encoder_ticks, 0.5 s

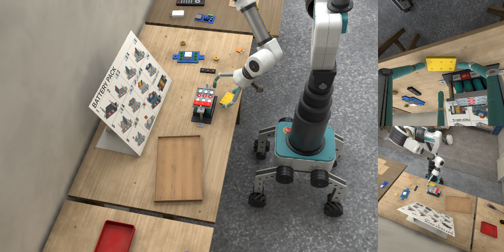R joints 121 -13 -119 129 78 -76 103, 402 121 830, 47 -19 -86, 72 64 25, 91, tips 0 -52 199, 45 26 200, -45 26 200. Torso joints 280. Base. Camera 269 1323 2176, 15 -60 -79, -98 -17 -6
3423,1896,691,3510,2936,1180,3217,91,0,-52,199,45,26,200,-45,26,200,280,0,0,2048

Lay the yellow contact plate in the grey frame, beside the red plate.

3404,1899,688,3508,2921,1168,3219,79,0,-44,199,38,22,199,-38,22,200,280,0,0,2048
